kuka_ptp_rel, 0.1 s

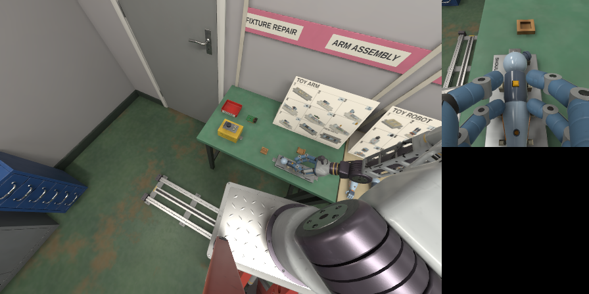R joints 42 79 103 -121 -50 87, 479 -111 810, 14 76 -63, 98 -17 0, 24, tips 18 -20 147, 18 20 146, -18 21 147, -18 -20 147. Torso joints 623. Base. Camera 102 208 1573, 42 13 -90, 29 -96 0

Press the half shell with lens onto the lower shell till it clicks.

PTP_REL {A1 0.00, A2 0.13, A3 -0.12, A4 0.01, A5 0.00, A6 0.00}
